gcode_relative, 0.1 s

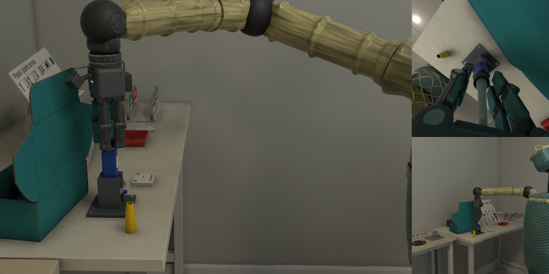R 791 -29 161, 0 0 -100, 58 -82 0, 38. Camera 436 925 485, 15 -94 -31, -99 -16 1

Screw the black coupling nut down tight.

G91 G1 X-0.4 Y0.3 Z0.0 A0.4 B-0.1 C2.8 S38.4
